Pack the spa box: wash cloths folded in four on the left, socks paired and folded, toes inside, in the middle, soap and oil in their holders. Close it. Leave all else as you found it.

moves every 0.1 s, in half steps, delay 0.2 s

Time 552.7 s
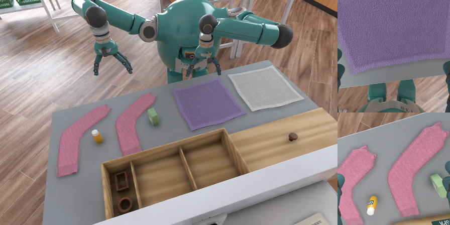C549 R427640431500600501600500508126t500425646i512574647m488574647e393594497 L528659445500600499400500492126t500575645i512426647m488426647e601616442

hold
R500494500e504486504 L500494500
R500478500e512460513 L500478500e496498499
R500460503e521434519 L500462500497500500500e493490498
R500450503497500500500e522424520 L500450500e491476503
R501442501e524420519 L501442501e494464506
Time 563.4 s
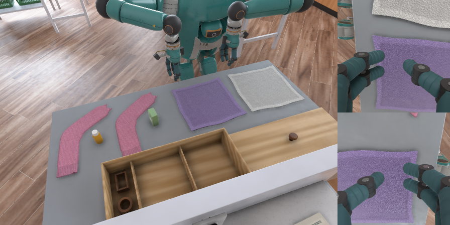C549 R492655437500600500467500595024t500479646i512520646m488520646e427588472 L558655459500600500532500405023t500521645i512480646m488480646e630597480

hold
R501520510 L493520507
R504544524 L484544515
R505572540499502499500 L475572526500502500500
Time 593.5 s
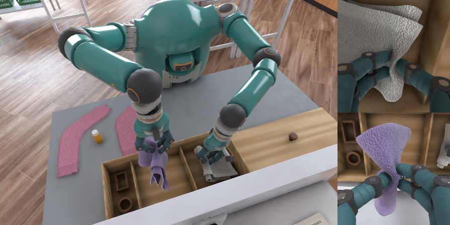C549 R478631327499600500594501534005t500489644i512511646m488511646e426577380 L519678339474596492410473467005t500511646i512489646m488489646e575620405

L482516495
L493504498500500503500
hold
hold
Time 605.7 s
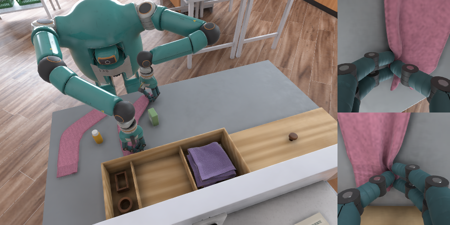C549 R450689361499600499594501533000t500493646i512505647m488505648e387610396 L462689436499600500411499546000t500505642i512493645m488493645e533619460

R491486503 L494480500503500500500t500484491i500515493
R486464505t500525485 L487458498504500499500
R481434507e473446492 L479436498506500497500
R474418508501502499500e466434494 L473422501506500497500
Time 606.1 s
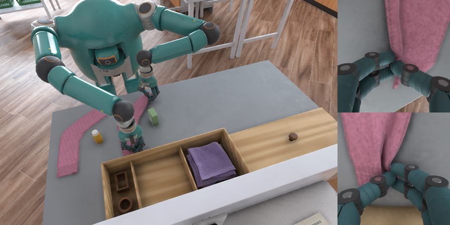C549 R448685362499600499594501533000t500494645i512504647m488503647e385607395 L461685436499600502411498546000t500505642i512493645m488493645e532617458

R469410508 L469412502504500499500m500515493
R464408509 L463408505
R459404509 L459404506
R453402509e449438505 L456402509497500500500e462434472
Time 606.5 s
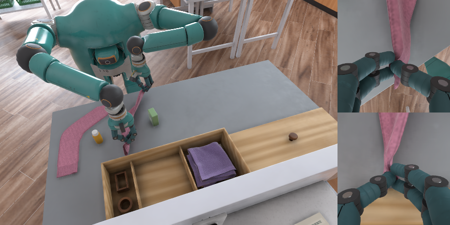C549 R443669364500600500595500532000t500494645i512504647m488503647e378596394 L456668436500600504411498545000t500505642i512494645m488493645e528609454

R453400509 L453402509
R449402508 L449404508497500500500
R435414502e438456510 L439414503497502500500
R421428493e432458513 L427428496497502500500
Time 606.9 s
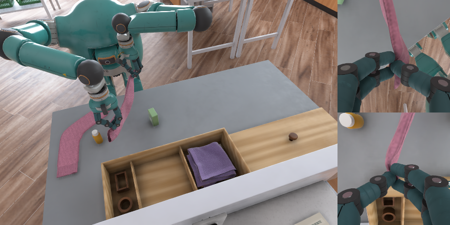C549 R432645366500600500595500532000t500494645i512504647m488503647e363581396 L444644438500600502411499546000t500505642i512494645m488494645e517593446

R407452484501502501500 L414454486497502500500
R397476477501504501500 L406476480
R394490471500504500500 L403490474500504500500e405480459
R392498471500504500500e418500513 L403498471
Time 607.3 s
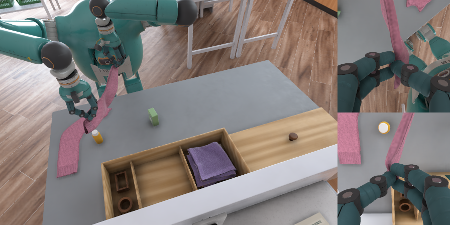C549 R412634363500600500595500531000t500494645i512504647m488503647e346575398 L426633436500600500412500547000t500505642i512494645m488494645e499584436

R392502471501504501500e423504516 L403502471500504503500
R393500470500504500500e428506517 L403502471500504503500
R393502470500504500500 L403502471
R394504471499504501500 L403504474499504501500
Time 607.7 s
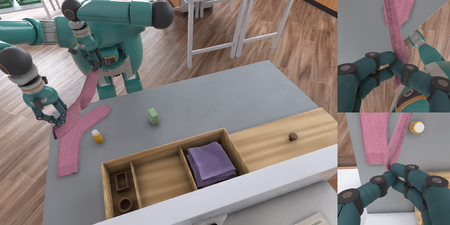C549 R388633356500600500596500528000t500494645i512504647m488503647e329576401 L405633429500600501413500550000t500505642i512494645m488494645e478582430

R400520477500504503500 L408520480
R410536484 L417538486
R429560496e454520516 L435560496
R450574503500502500500 L452574502499502501500
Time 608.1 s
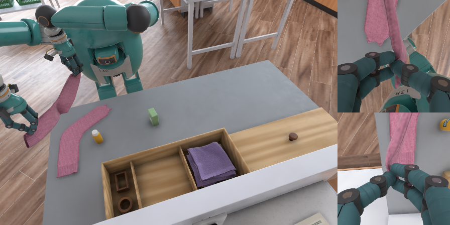C549 R367637351500600500597500526000t500494645i512504647m488503647e315580405 L385637425500600501414500551000t500505642i512494645m488494645e458584427

R469566505 L469566505
R480548505 L481546507
R490524504 L490524504
L497508503500500500500
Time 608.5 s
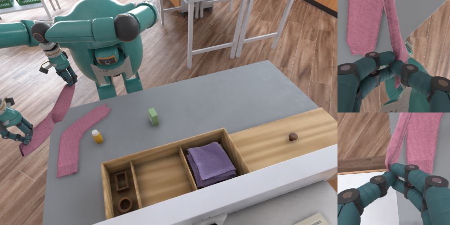C549 R358651352500600501597500525000t500494645i512504647m488503647e309585407 L377650425500600500414500552000t500505642i512494645m488494645e451591426

hold
hold
hold
hold
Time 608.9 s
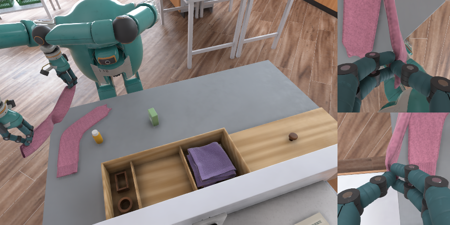C549 R358652353500600500597500525000t500494645i512504647m488503647e308585407 L376652426500600500414500552000t500505642i512494645m488494645e450592426

hold
hold
hold
hold
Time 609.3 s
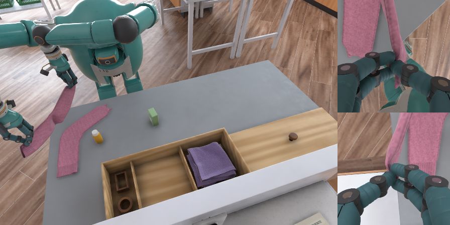C549 R358652353500600500597500525000t500494645i512504647m488503647e308585407 L376651426500600500414500552000t500505642i512494645m488494645e450592426

hold
hold
hold
hold
hold
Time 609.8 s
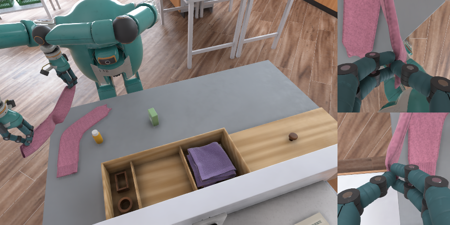C549 R358652353500600500597500525000t500494645i512504647m488503647e308585407 L376651426500600500414500552000t500505642i512494645m488494645e451592426

hold
R503520500 L506520494
R510542499 L512540489500498500500
R520556495499500499500 L524554485
R533558491 L537558484
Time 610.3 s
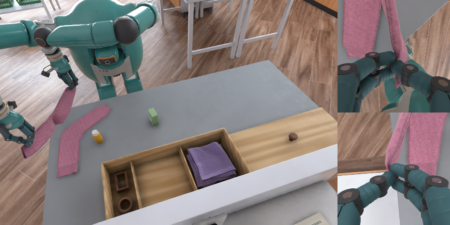C549 R359656353500600500597500525000t500494645i512504647m488503647e309586406 L377656425500600500414500551000t500505642i512494645m488494645e452594425

R546556487e539514471 L548556484
R554550484e552510467 L555550485
R555546483e549516470 L557546487
R551546484 L553546488
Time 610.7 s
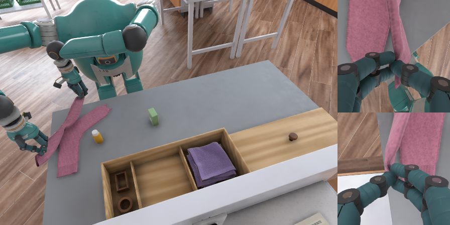C549 R368668350500600500597500525000t500494645i512504647m488503647e317590400 L387668421500600500414500551000t500505642i512494645m488494645e461601423

R546546484 L545546490
R541542485 L543544489
R540542487 L541542491
R538542488 L540540492
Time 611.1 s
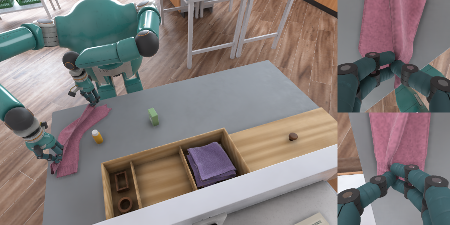C549 R378678346500600500597500525000t500494645i512504647m488503647e326595395 L398678419500600500414500551000t500505642i512494645m488494645e471606423

R534538489 L534538492
R528530492 L527532493
R516516496 L516518496
R504506499
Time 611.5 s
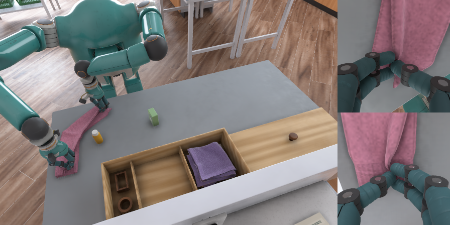C549 R386686344500600500597500525000t500494645i512504647m488503647e334601391 L405686417500600500414500551000t500505642i512494645m488494645e477611423

L500500500499500501500
hold
hold
hold
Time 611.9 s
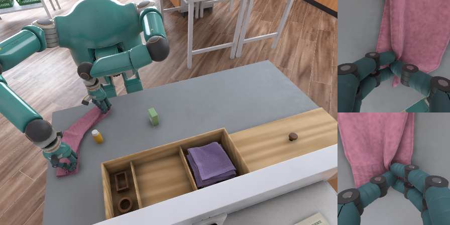C549 R386687344500600500597500525000t500494645i512504647m488503647e335601391 L406687417500600500414500551000t500505642i512494645m488494645e478611424

R501498499500502500500m500479488 L500498500t500484491
R504498499t500515491i500488493m500489493 L503496500t500492495i500507496m500507496
R507494499t500496498i500506498m500507498 L506492497t500508501i500493500m500493500
R507484499t500483500i500518499m500517499e508486500 L507486499501500499500t500519504i500484502m500483502
R506460497501502499500t500480501i500520500m500521500 L507462499501498499500t500521504i500482502m500481502
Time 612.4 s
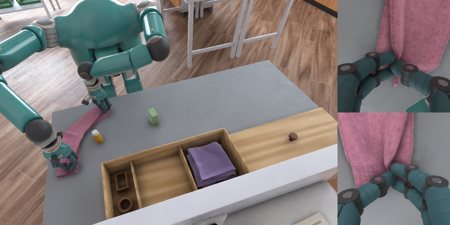C549 R387687344500600500597500524000t500494645i512504647m488504647e335601391 L406686417500600500414500551000t500505642i512494645m488494645e479611424

R503438497503508500500t500483502i500517501 L504438499500494500500m500486502e507456504
R499434496501528501500t500493501i500508501m500508501 L500432494500472500500t500506501i500494501m500494501
R496444493500548500500i500502500m500502500 L496442493501450499500i500498500m500499500
R492458491500560500500 L494456491501438499500
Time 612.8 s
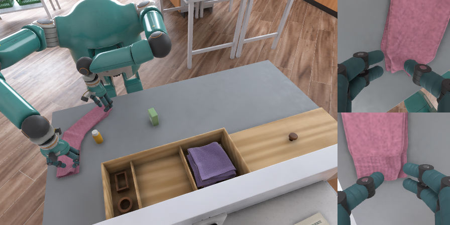C549 R388677343500600501598500519031t500475645i512524646m488523646e336595392 L408676416500600500412500547031t500525645i512477647m488476647e480603424

R490468490500566500500e501480504 L492468491500434500500
R492472489500568500500e507476504 L492472491499432499500
R493472490500566500500 L492472491501430499500
R492472491500566500500 L492472491501430499500
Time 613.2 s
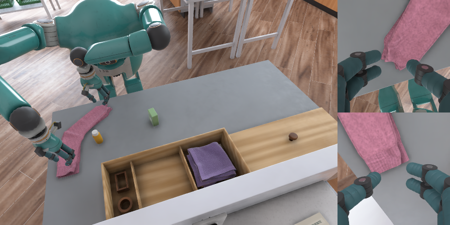C549 R386668341500600500596500473032t500474646i512524646m488524646e336591393 L406667414500600500400500502032t500525646i512476647m488476647e479597425

R492474491500566500500 L492472491500432500500
R492472491500566500500 L492472491499434499500
R492472491501566501500e508482506 L493476493500440500500
R492474491500564500500e508482503 L494482494500452500500
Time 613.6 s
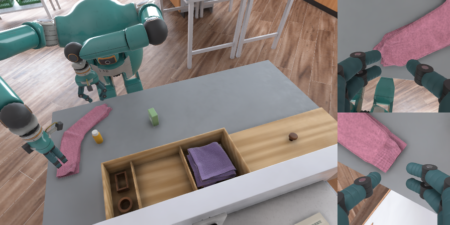C549 R385662339500600500572500430032t500474646i512524646m488524646e336588394 L404661413500600500412500452032t500525646i512476647m488476647e477592426

R494476491500558500500e507488502 L497488497500468500500
R493482493500546500500e503490503 L499494499500484500500
R496490496500532500500
R500494497500516500500
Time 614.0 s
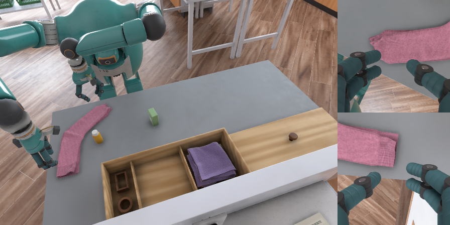C549 R383656337500600500533500406032t500474646i512524646m488524646e337585395 L403657412500600500431500427032t500525646i512476647m488476647e476590426

hold
R500500500
hold
L500502503t500502500i500498500m500498500
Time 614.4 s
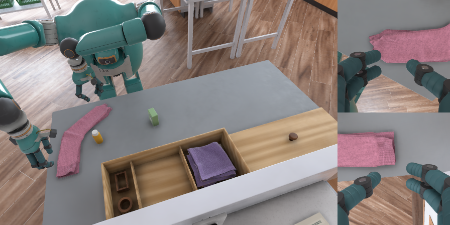C549 R383655337500600500523500403032t500474646i512524646m488524646e338584395 L403657412500600500432500427032t500525646i512476647m488476647e476590426

L501514510500496500500
L504532518497494500500m500498500
L507554530494490503500
L508572540494486506500
L509578541494486506500
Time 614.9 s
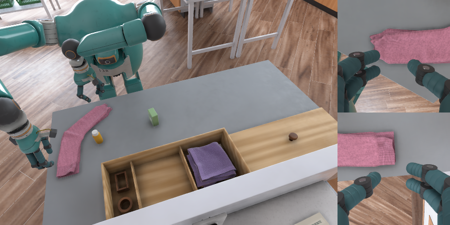C549 R383655337500600500523500403032t500474646i512524646m488524646e338584395 L404662414500600499434499425036t500527646i512474647m488474647e477592426

L506576535496488504500e503528494
L504568524497492503500
L503558511499496501500
L500546503
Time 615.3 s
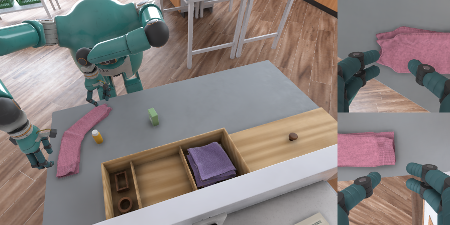C549 R383655337500600500523500403032t500474646i512524646m488524646e338584395 L405679422496600494442493419036t500527646i512474647m488474647e478599425

L500536500
L501520499
hold
hold
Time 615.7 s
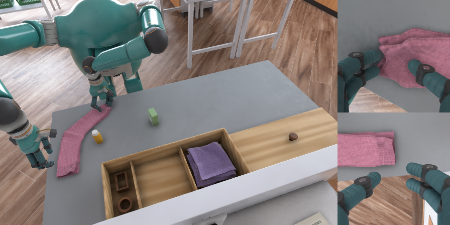C549 R383655337500600500523500403032t500474646i512524646m488524646e338584395 L406688423496600494443493418036t500527646i512474647m488474646e477604424

L500502500
Lt500495500i500504500m500503501
L499502499t500494500i500505500m500504501
L497504494499500501500
L497504494t500494500i500505500m500505500
L497504494496500501500t500494500i500505500m500505500
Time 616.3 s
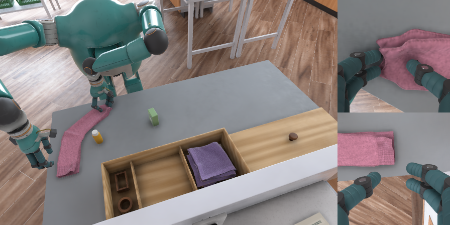C549 R383655337500600500523500403032t500474646i512524646m488524646e338584395 L405688423496600494443493418029t500523646i512477647m488477647e477604424

L497504494t500494500i500505500
L497504494496500501500t500494499i500505500m500504500
L497504494t500494500i500505500m500504501
L499504496497500503500t500495500i500505500
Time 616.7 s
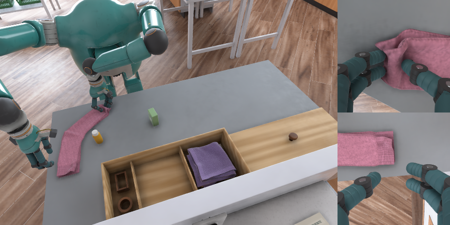C549 R383655337500600500523500403032t500474646i512524646m488524646e338584395 L405688422495600492443490418017t500517646i512483646m488483646e477604424

L499504496496500504500t500495500i500505500m500503501
L499504496494500503500t500495500i500505500m500504500
L499504496494500503500t500494500i500505500m500504501
L497504497493500504500i500505500m500504501
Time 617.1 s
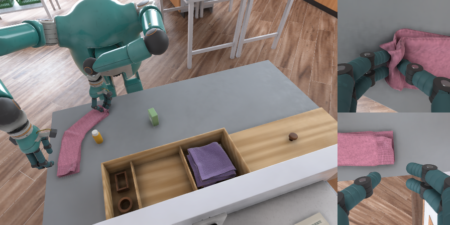C549 R383655337500600500523500403032t500474646i512524646m488524646e338584395 L404688421492599489444487418008t500512646i512487647m488487646e478604424

L497504497493500504500t500494500i500505500m500504501
L499504496493500504500t500499499i500506499m500505500
L499504496i500507499m500506500
Li500507499m500506499
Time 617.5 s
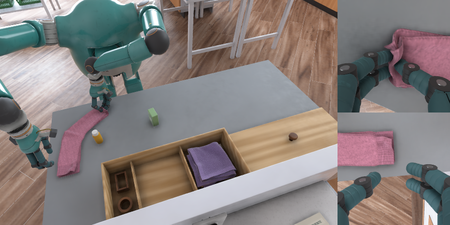C549 R383655337500600500523500403032t500474646i512524646m488524646e338584395 L403688420490598484444481419001t500509647i512490647m488491647e479604424

Li500507499m500506499
L500500497t500496498i500503499m500502499
L496486490501500499500t500486494i500509496m500508496
L490466481506500497500t500477488i500516491m500515492
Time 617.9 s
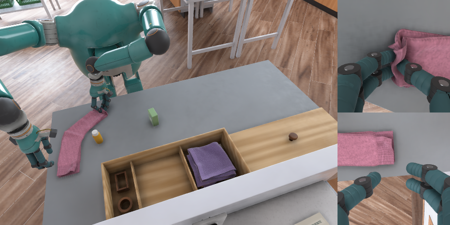C549 R383655337500600500523500403032t500474646i512524646m488524646e338584395 L403688420488598483444479420001t500512647i512494648m488495647e479604424

L479442470509498494500t500472484i500520488m500520489
L472430457510494493500i500520489
L463432441514488492500
L455444430517484492500
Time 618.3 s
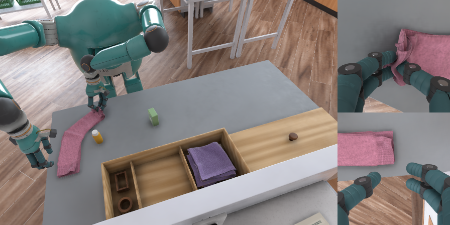C549 R383655337500600500523500403032t500474646i512524646m488524646e338584395 L400679415492599487445484418000t500510646i512495647m488496647e475599424

L449464421513480493500
L446484418507478496500
L448510420500478500500
L453532423494480506500
